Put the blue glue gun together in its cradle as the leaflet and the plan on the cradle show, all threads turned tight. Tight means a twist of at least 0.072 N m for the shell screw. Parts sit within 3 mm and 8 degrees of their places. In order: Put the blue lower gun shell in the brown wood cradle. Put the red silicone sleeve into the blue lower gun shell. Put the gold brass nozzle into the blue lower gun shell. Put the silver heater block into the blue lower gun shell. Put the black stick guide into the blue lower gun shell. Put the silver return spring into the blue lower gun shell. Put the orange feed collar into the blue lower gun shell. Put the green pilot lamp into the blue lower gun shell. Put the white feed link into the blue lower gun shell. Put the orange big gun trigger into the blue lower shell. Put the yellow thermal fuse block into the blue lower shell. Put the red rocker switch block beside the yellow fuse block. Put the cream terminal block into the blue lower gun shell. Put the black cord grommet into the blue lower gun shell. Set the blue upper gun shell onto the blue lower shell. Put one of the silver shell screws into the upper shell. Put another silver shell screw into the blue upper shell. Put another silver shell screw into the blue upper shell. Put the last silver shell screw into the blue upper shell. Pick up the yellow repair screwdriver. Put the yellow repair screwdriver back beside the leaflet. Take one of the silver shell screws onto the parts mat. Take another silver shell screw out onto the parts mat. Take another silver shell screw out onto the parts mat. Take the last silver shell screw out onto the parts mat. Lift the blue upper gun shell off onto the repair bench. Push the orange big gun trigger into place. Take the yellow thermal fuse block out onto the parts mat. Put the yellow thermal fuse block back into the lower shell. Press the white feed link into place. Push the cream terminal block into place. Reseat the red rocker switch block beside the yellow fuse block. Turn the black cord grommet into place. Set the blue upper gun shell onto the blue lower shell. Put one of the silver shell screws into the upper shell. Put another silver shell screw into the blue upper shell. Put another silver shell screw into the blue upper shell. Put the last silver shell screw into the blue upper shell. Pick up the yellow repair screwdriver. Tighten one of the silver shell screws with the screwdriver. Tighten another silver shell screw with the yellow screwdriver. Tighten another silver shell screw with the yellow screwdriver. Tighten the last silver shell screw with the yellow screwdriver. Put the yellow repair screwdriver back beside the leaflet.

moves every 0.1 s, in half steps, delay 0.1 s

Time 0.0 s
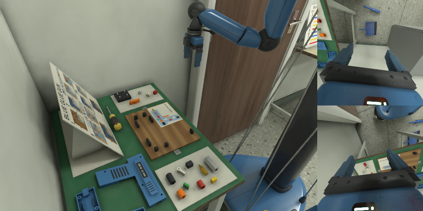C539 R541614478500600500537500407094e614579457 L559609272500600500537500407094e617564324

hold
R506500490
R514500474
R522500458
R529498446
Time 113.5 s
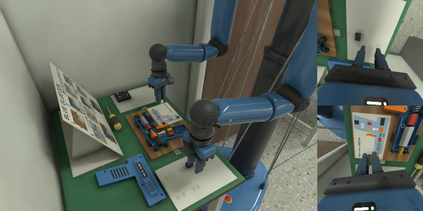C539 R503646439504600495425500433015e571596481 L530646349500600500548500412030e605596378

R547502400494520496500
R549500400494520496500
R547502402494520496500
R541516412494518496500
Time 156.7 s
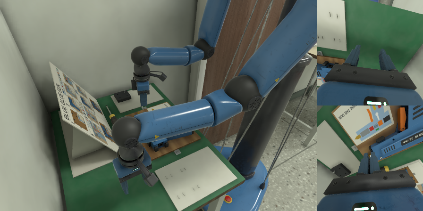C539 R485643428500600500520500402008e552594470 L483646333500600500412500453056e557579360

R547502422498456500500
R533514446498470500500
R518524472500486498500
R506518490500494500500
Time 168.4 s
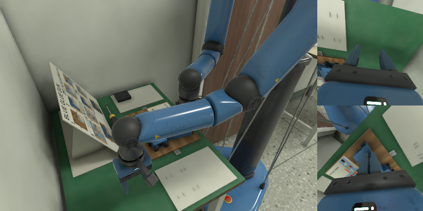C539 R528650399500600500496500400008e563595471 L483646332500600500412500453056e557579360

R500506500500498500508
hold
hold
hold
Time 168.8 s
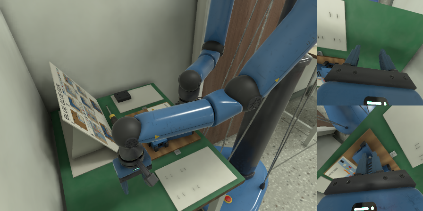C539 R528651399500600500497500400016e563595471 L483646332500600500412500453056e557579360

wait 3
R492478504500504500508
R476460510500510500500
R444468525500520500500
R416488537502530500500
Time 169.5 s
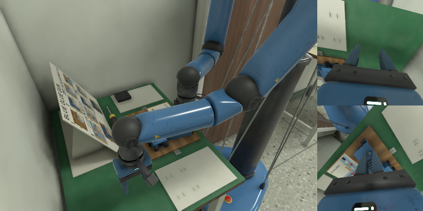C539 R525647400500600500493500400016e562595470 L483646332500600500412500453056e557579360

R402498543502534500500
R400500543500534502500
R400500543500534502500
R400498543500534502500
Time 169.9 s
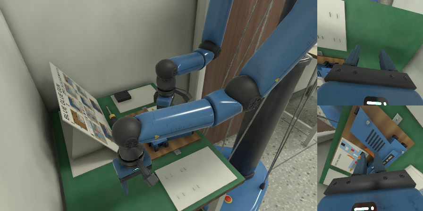C539 R505645408500600500469500405024e557595468 L483646332500600500412500453056e557579360

R400498545500534502500
R400500545502534500500
R400500543502536500500
R400500543500536502500
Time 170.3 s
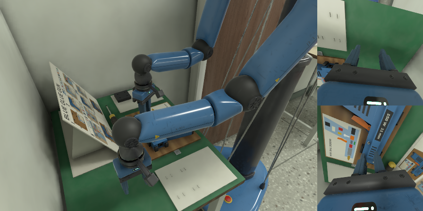C539 R483645418501600500445500416024e547593465 L483646332500600500412500453056e557579360

R400500543500534502500
R402498543500534502500
R402498543500534502500
R404502541500534500500
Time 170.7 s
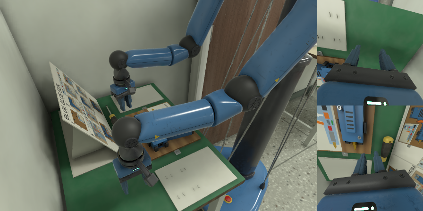C539 R460645428500600500425500434024e532588462 L483646332500600500412500453056e557579360

R420518535500528500500
R442534527502520502500
R468542514502510502500
R490540502500504502500
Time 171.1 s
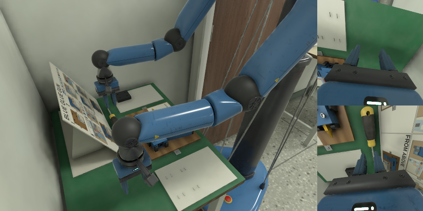C539 R443649435501600500412501452024e517579461 L483646333500600500412500453056e557579360

R502524500
hold
R502500500
hold
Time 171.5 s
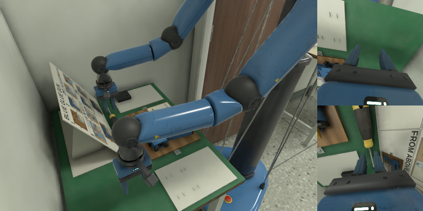C539 R441655436500600500411500454024e515578461 L483646332500600500412500453056e557579360

hold
hold
hold
R500516498
R498532498
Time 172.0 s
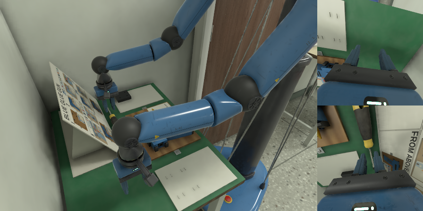C539 R441656436500600500411500454024e515578461 L483646332500600500412500453056e557579360

R498534498
R500530500
R502518500
hold
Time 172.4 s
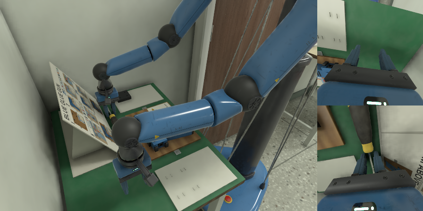C539 R441663436500600500411500454024e512575460 L483646332500600500412500453056e557579360

R500498500
R500498500500500500476
hold
hold
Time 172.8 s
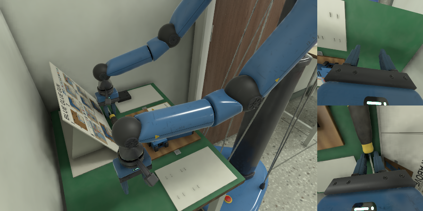C539 R441663435500600500411500454024e512575460 L483646333500600500412500453056e557579360

hold
hold
hold
hold
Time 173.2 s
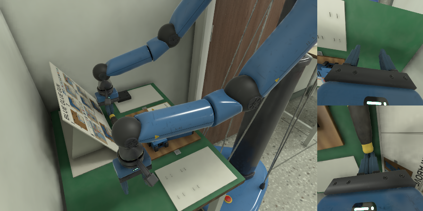C539 R441663435500600500411500454005e512575460 L483646333500600500412500453056e557579360

hold
R500496500 L500496500
R500484500e500484500 L500484500e500484500
R502466500e500466500 L500466500e502468500
R502452500e502460502 L502454500e502458500
R502446502e504462502 L502448500e502460500
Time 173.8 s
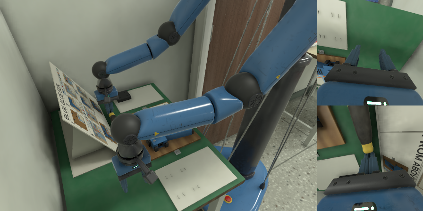C539 R441659435500600500411500454005e512572460 L482642332500600500412500453056e557576360

R500450502e502462502 L502452500e502460500
R500460500e498460500 L500460500e500460500
R502464500e498460500 L500464500e500462500
R500464500e498458500 L500464500e500460500
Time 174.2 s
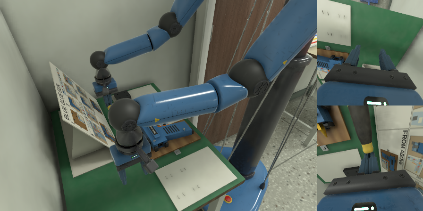C539 R441648436500600500411500454005e513563460 L483632332500600500412500453056e557566360

R500472500e492454498 L500472502e500460500
Re494472498
L502498500
hold
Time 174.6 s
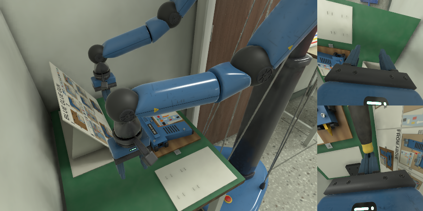C539 R441643436500600500411500454005e511554460 L483626333500600500412500453056e557559360

hold
hold
R524490480488494490500 L506486520500512506503
R548484460478490482500 L512474542502526512500
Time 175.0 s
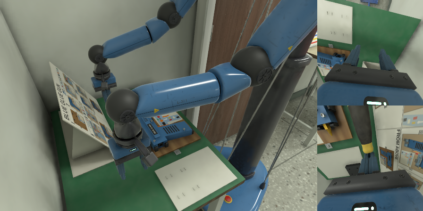C539 R441643436500600500411500454005e512555460 L483626332500600500412500453056e557559360

R565478445470486474500 L521464562502536518500
R579474433462482468500 L527454574502544520500
R585470427458480466500 L529452580502548522503
R585470427458480466500 L527454580502550522500
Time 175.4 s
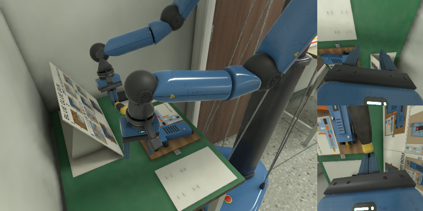C539 R455639424519596479417505444005e515558461 L487619345488599503403489477059e570567367

R583468427458480464500 L525454580502550522500
R583468427458480464500 L525454582502550522500
R583466429460480466500 L527454582504550522500
R581466435462482466500 L527452582504548522500
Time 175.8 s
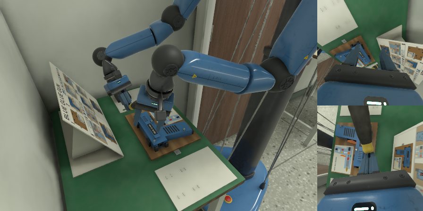C539 R473632408547577457429505430005e515558459 L492608363474596511405472514059e583573373

R564472449468486472500 L527452582502548522500
R544480464476490480500 L527454578502546520500
R522488482 L521464562504536516500
L514476542502526510500
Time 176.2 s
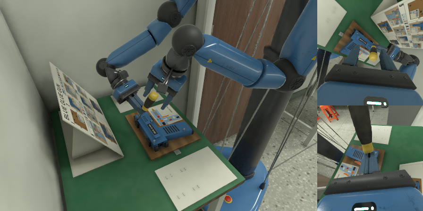C539 R488627396566553447438500422005e511552454 L498598381464590524422457546059e592575377

R502500500 L506488522502514506500
hold
hold
hold
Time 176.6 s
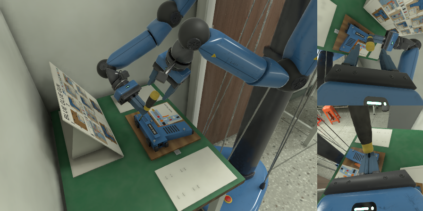C539 R489626396567552447438500422005e511553454 L500594387463588529431453555059e595575377

hold
hold
L492518508
L484538514
L478552518
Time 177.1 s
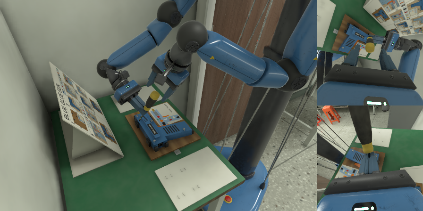C539 R489626396567552447438500422005e511553454 L499597388463588530431453554059e595575377

L476558518
L476558518
L478552518
L484540514
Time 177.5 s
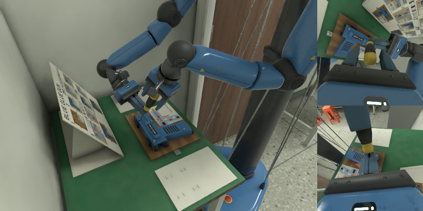C539 R488626396567552447438500422005e511553454 L493610392463588529431453554059e593575378

L490526510
L494512504
hold
hold
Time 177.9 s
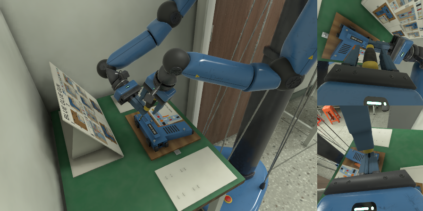C539 R488626396567552447438500422005e511553454 L491615394463588529431453554059e592575378

L502498500498500500460
L502500500498500500460
L500500500500500500460
hold
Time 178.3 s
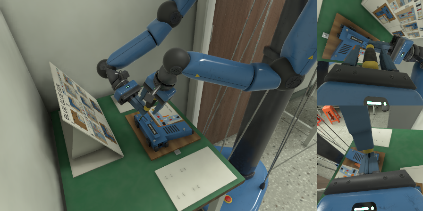C539 R488626396567552447438500422005e511553454 L491615393463588529431453555059e592575378

L500498500500500500460
L502498500500500500460
hold
hold
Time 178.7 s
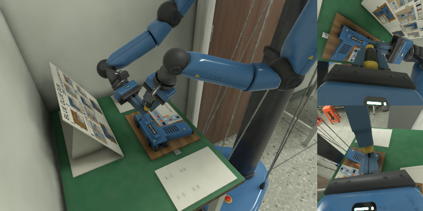C539 R489626396567552447438500422005e511553454 L491615393463588529431453555030e592575378

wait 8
R500500500498500500521
hold
R500498502500500500500 L500496502
hold
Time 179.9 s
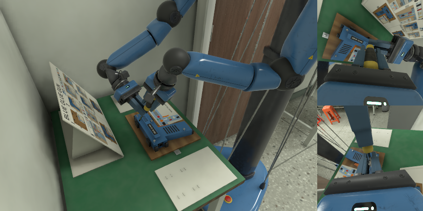C539 R488626396567552447438500422021e511553454 L491615393463588529431453555030e592575378

L500498500
hold
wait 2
R482486512
R466474528500498500500
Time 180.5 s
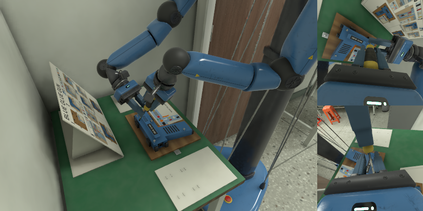C539 R489626396567552447438500422026e511553454 L491615394463588529431453555030e592575378

R466474542494490508500
R476480550488480518500 L500500502502498498500
R496492552484468528500 L498498504506482492500
R512504552478458536500 L496496506512464486500
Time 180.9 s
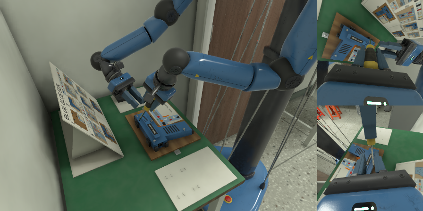C539 R482621404567554450444492417026e509553458 L491615394463588529430453554030e592575378

R518510552476454540500 L494496512520442476500
R518512550476454540500 L492498516526424468500
R516512550476454540500 L488496516526414464500
R516512550474454538500 L488496516526408464500
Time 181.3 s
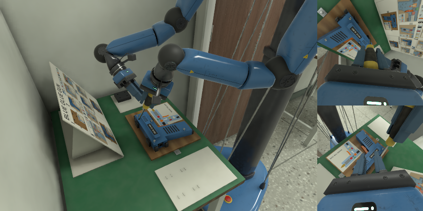C539 R485623416564567461481465408026e520561463 L490615396467590527408463513030e588574379

R516512550474454538500 L488496518526406466500
R514512548476454540500 L488498520524406466500
R514512548476456540500 L490498520520406468500
R516512548476456540500 L490496518518404468500
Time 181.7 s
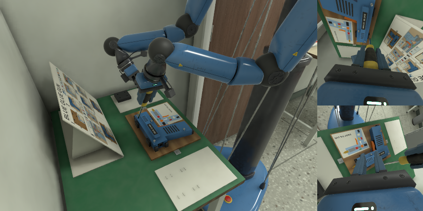C539 R488626427554578468526449418026e532568468 L487614400474594524418492443030e581572380

R514510546476454540500 L488496518518404470500
R514510546474454540500 L488498520516402472500
R514510546474454538500 L488498520514402472500
R512512546476454540534 L490498520512402474500
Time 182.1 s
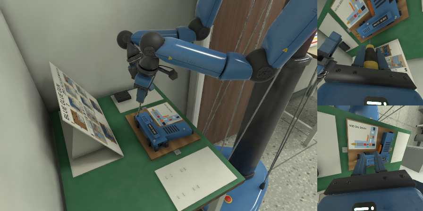C539 R491628438538587468566450444026e546573474 L484614404481596519480515403030e574570383

R512518544476454540500 L490498520510400476500
R514528544476454540500 L490498520510400476500
R514550540478458536500 L490498520508400478500
R512568534480464532500 L488500520504398480500
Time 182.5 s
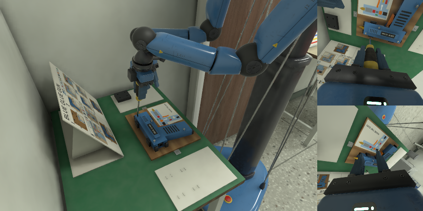C539 R494632448523590462593468481043e560575478 L482614409487598515555519419030e567567386

R510576532482466532500 L488500520502398482500
R510574532484468530500 L490500522502400482500
R510560526486472524500 L490500522502398484500
R508544518490480518500 L490500522500398488500
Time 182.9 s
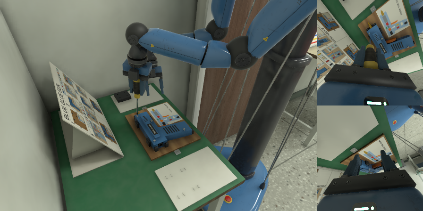C539 R496648455513588454599491510060e566576478 L479614413493599509598509482030e561563389

R504522510496490510500 L492500522496398488500
R502506502 L492500520496400490500
L492500518496414494500
R500498500500500500500 L494502514496430494500
